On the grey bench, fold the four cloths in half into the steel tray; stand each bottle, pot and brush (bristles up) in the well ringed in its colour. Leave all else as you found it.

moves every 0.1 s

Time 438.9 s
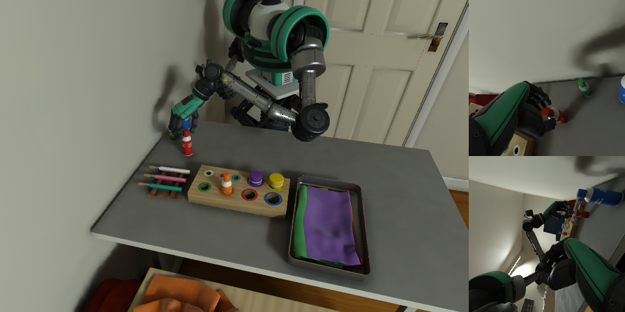C538 R496617520569452446446514417018t515530625i521563625m504563625r487563621l472566610e503630645 L456634458500600500593500537028t515475624i521431625m504432625r487431622l472429609e554618442

hold
Lt500496500i500504500m500504500r500506500l500505500
hold
Lt500496500m500504500r500506500l500505500
Lt500497500i500504500m500504500r500506500l500505500
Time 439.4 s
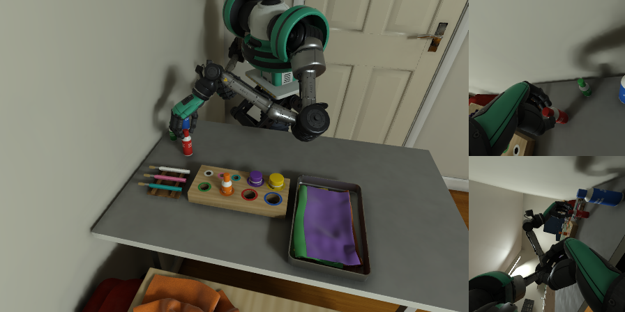C538 R496617520569452446446514417018t515530625i521563625m504563625r487563621l472566610e503630645 L456634458500600500593500537021t515471624i521435625m504436625r487437622l472434609e554618442

Lt500497500m500504500r500506500l500505500
Lt500497500i500504500m500504500r500505500l500505500
Lt500497500i500504500m500505500l500504500
Lt500501500i500504500m500499500
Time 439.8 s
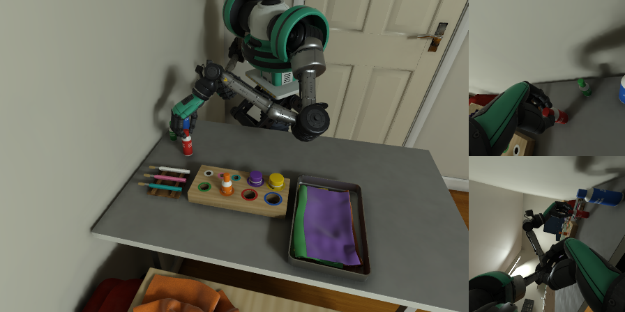C538 R496617520569452446446514417018t515530625i521563625m504563625r487563621l472566610e503630645 L456634458500600500593501537014t515469624i521439625m504439626r487443622l472440609e554618442

Li500504500m500499500
Lt500493498i500501499m500502499r500502500l501502500
Lt501486497i499503499m500505499
Lt500492498i499502499m500503499
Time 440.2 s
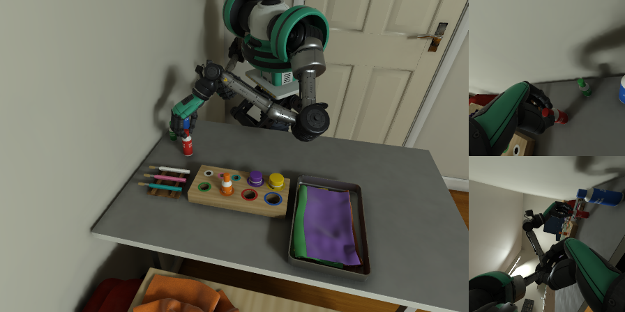C538 R496617520569452446446514417018t515530625i521563625m504563625r487563621l472566610e503630645 L456635458500600500593500537012t516467624i521441625m504439626r487444622l473442609e554618442

Lt500493498i499504498m501504498
Lt500492498i500506498m501506498
Lt500490497
Lm500505498
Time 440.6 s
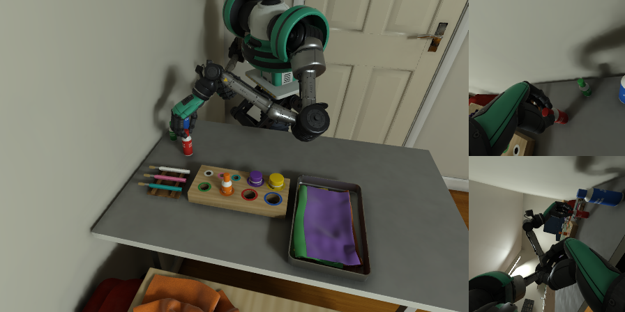C538 R496617520569452446446514417018t515530625i521563625m504563625r487563621l472566610e503630645 L456634458500600500593500537012t516467624i521442625m504439626r487445622l473443609e554618442

hold
Li499504498
hold
hold
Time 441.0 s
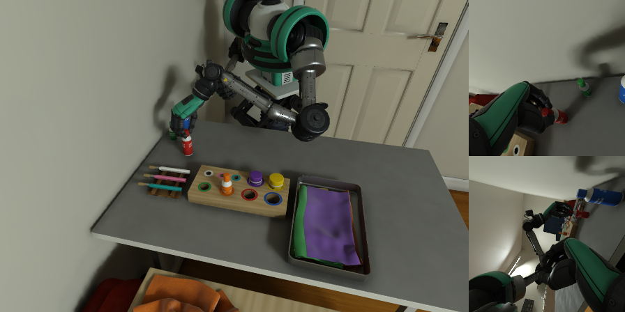C538 R496617520569452446446514417018t515530625i521563625m504563625r487563621l472566610e503630645 L456635458500600500593500537012t516467624i521441624m504439625r487445622l473443609e554618442

L500496500
L500492500
L500486500
L501482500
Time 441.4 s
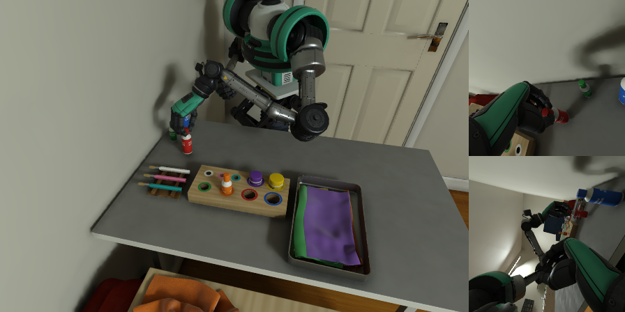C538 R496617520569452446446514417018t515530625i521563625m504563625r487563621l472566610e503630645 L456633458500600500593500537012t516467624i521441624m503439625r487445622l473443609e553617442

L503478497
L506478494
L513479487i500505499m501506498
L520481481t500488496i500506498
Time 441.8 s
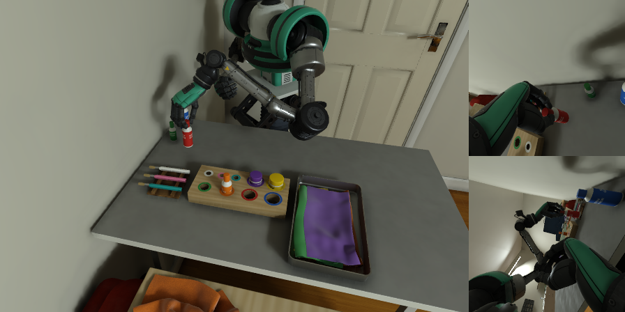C538 R496617520569452446446514417018t515530625i521563625m504563625r487563621l472566610e503630645 L458623456499600500593501537012t516467624i521441624m504439626r487445622l473443609e553614440

L524482477t500487496i500507498m501507497
L525483476t500486496
L525486475
L525490474500498499500
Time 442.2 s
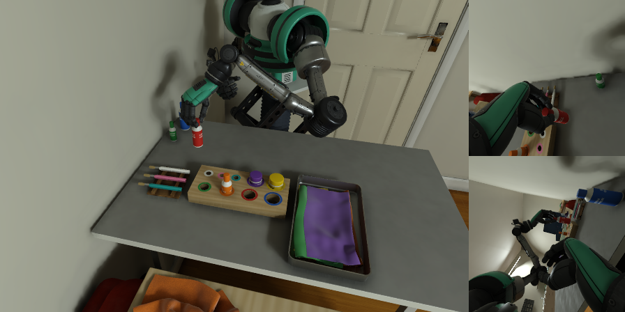C538 R496617520569452446446514417018t515530625i521563625m504563625r487563621l472566610e503630645 L468617446499600500593501537011t516466624i521442625m504439626r487445622l473443609e564609437

L526495473500497499500
L526498473500496499500
L527499472500495499500
L527499472499495499500
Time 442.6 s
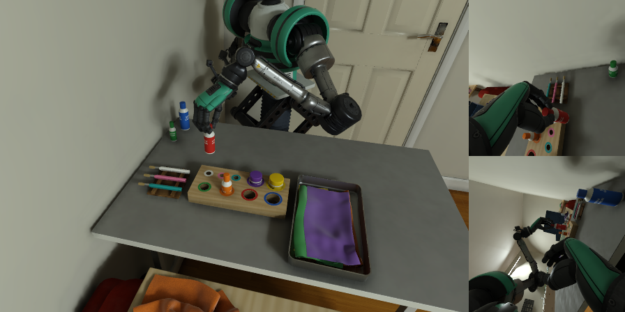C538 R496617520569452446446514417018t515530625i521563625m504563625r487563621l472566610e503630645 L479615435500600500591500542011t516466624i521442625m504439626r487445622l473443609e575609440

L527499472499495499500
L526499473499495499500
L526499473500495499500
L526500473500496499500
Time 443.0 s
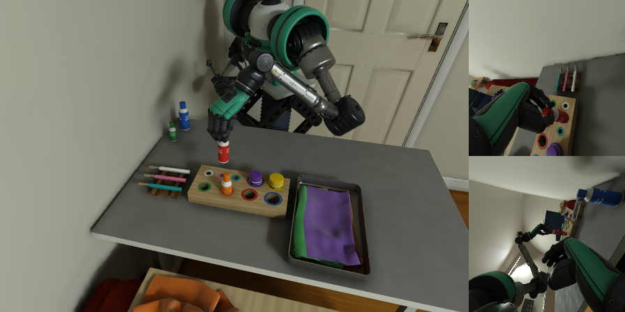C538 R496617520569452446446514417018t515530625i521563625m504563625r487563621l472566610e503630645 L489615423500600500588500548011t516466624i521442625m504439626r487445622l473443609e580613445

L525501472500496499500
L524502471
L522503469499498500500
L520504469
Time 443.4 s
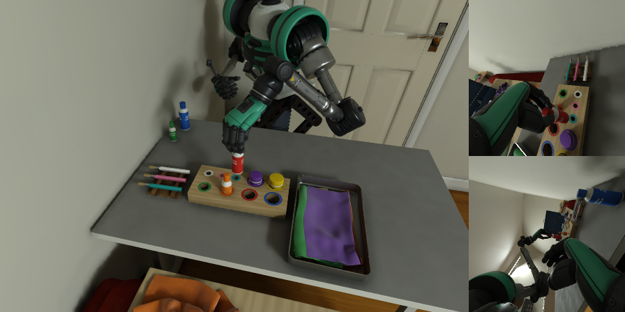C538 R496617520569452446446514417018t515530625i521563625m504563625r487563621l472566610e503630645 L498616413501600500586500551011t516466624i521442625m504439626r487445622l473443609e583616449

L517507473t499486495m500508496
L514509478500500499500
L510512484
L506513488
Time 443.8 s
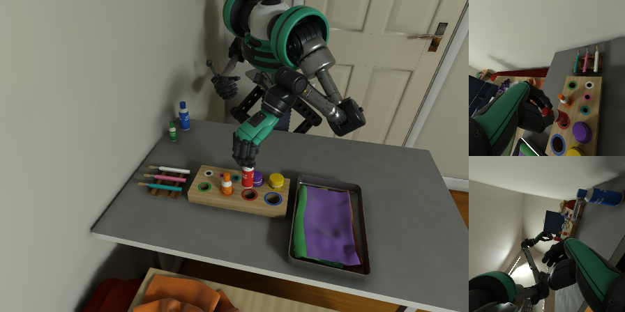C538 R496617520569452446446514417018t515530625i521563625m504563625r487563621l472566610e503630645 L505620401501600500585500552011t515466624i521442625m503439625r487445622l473443609e584617451

L504512493
L503509495
hold
L500501499
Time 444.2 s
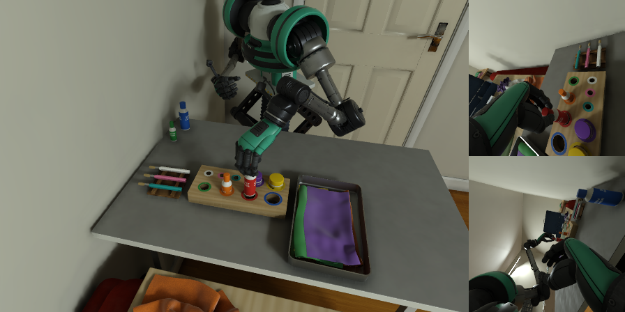C538 R496617520569452446446514417018t515530625i521563625m504563625r487563621l472566610e503630645 L506623399501600499585500552011t515466624i521442625m503439625r487445622l473443609e585619453

hold
hold
hold
L500500501499500500500
L501501501498500501500
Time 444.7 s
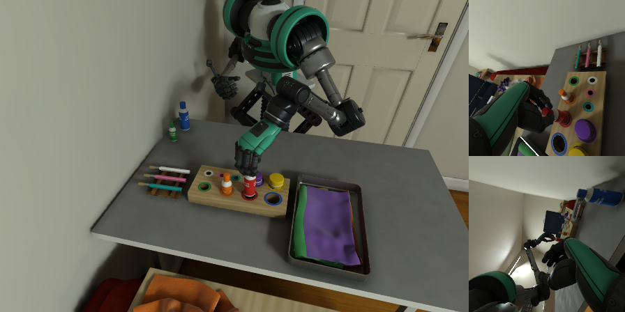C538 R496617520569452446446514417018t515530625i521563625m504563625r487563621l472566610e503630645 L506624399501600499585500552011t515466624i521442625m503439625r487445622l473443609e585619453

L501501501
L500501501
L500503501
L500505500
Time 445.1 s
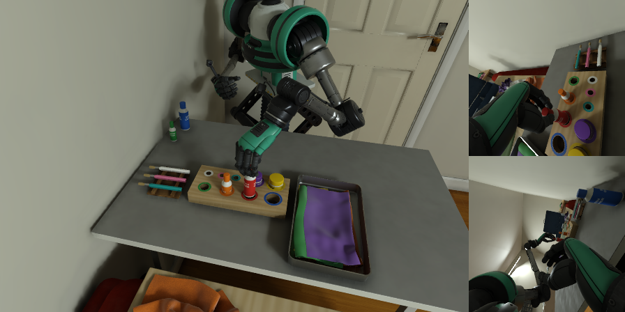C538 R496617520569452446446514417018t515530625i521563625m504563625r487563621l472566610e503630645 L506624399500600497585502552011t515466624i521442625m503439625r487445622l473443609e585620454

L500505500
L500505500
L500505500
L500505500
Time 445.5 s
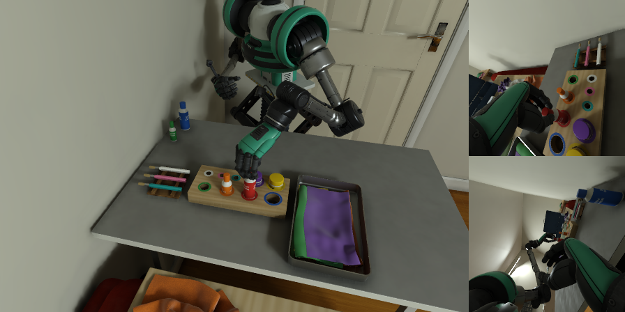C538 R496617520569452446446514417018t515530625i521563625m504563625r487563621l472566610e503630645 L506627399500600498585501552011t515466624i521442625m503439625r487445622l473443609e586620455

L500505500
L500506500
L501506500
L501505501
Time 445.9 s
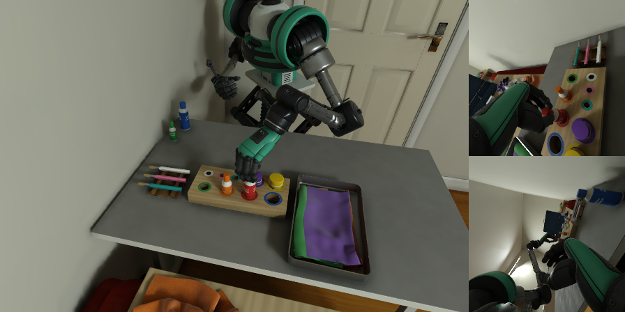C538 R496617520569452446446514417018t515530625i521563625m504563625r487563621l472566610e503630645 L506629399500600498585501552011t515466624i521442625m503439625r487445622l473443609e586621456

L500505501t500487496i500505498m501509496
L499505500
L500505500
L500505500
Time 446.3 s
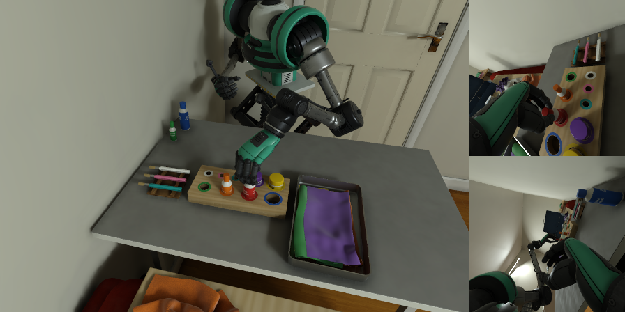C538 R496617520569452446446514417018t515530625i521563625m504563625r487563621l472566610e503630645 L506632399500600498585501552011t515466624i522442624m504439625r487445622l473443609e586622457

hold
L500499500
hold
hold
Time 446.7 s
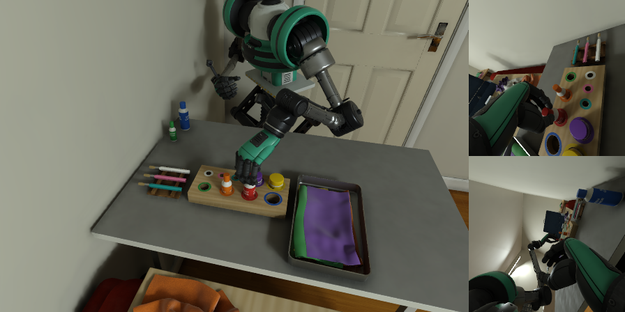C538 R496617520569452446446514417018t515530625i521563625m504563625r487563621l472566610e503630645 L506632399500600497585501552011t515466624i522442624m504439625r487445622l473443609e586622457

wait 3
L500500500t500490497i499503499m501507497
Lt500497499i500501500m500502499
Lt500501500i500499500m500499500r500499500
Lt500501500i500499500m500499500r500498500l500498500
Lt500502500i500498500m500498500r500497500l500497500
Lt500502500i500498500m500498500r500497500l500496500
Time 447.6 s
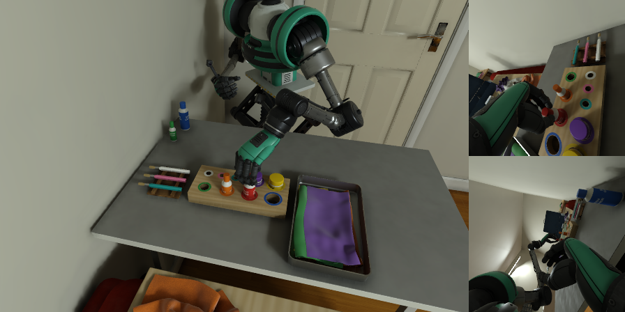C538 R496617520569452446446514417018t515530625i521563625m504563625r487563621l472566610e503630645 L506632399500600497585502552015t515468624i522440625m504437626r487443622l473441609e586622457

Lt500506500i500494500m500495500r500493500l500493500
Lt500509500i500490500m500492499r500486500l500491500
Lm500494500l500490500
Li499495501l500492500
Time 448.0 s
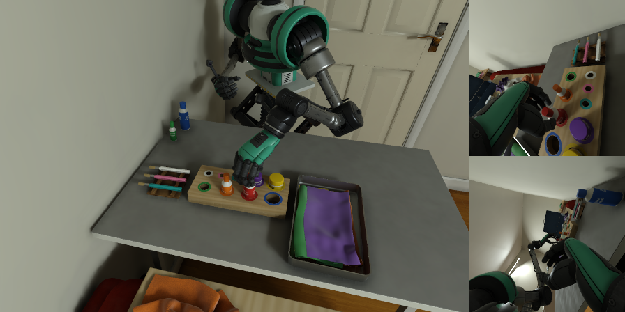C538 R496617520569452446446514417018t515530625i521563625m504563625r487563621l472566610e503630645 L506632399500600497585501552031t515476624i522431625m504429625r487430622l473431609e586622457

hold
Li500499500
hold
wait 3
L500495500
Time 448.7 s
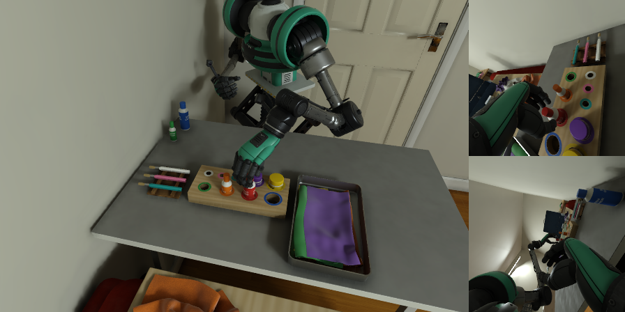C538 R496617520569452446446514417018t515530625i521563625m504563625r487563621l472566610e503630645 L506632399500600497585502552034t515478624i521429625m504429625r487428622l473427609e586622457

L500490500
L500484501
L498482503
L494482508500501500500
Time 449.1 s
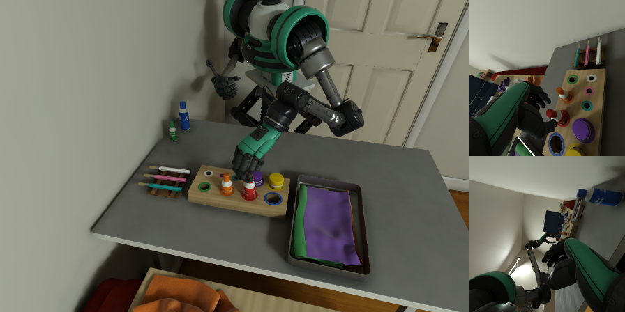C538 R496617520569452446446514417018t515530625i521563625m504563625r487563621l472566610e503630645 L506626399500600497585502552034t515478624i521429625m504429625r487428622l473427609e585620455

L489484515501502500500
L483488524502504500500
L478492531502504500500
L476496535501505500500
